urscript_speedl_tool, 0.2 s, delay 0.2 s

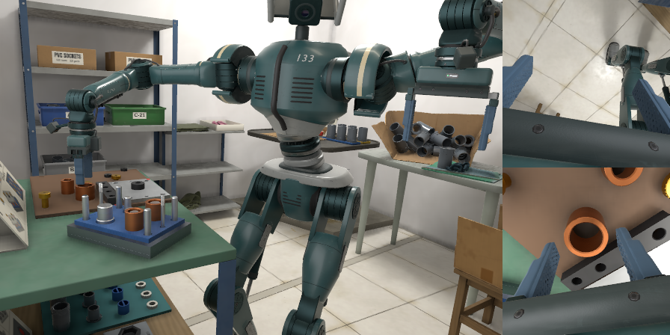R -450 287 1025, 0 100 0, -12 0 99, 63. L 344 82 664, 0 100 0, -83 0 55, 110. Base. Camera 361, 1 22 97, 100 -5 0

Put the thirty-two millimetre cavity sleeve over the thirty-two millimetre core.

speedl(in_tool([0.002, 0.001, 0.075, 0.01, -0.04, 0.04]), a=5) # right
rq_move(108) # right
speedl(in_tool([0.000, 0.000, 0.000, 0.00, 0.00, 0.00]), a=5) # left
rq_move(0) # left
set_base([0.000, 0.000, 0.00])
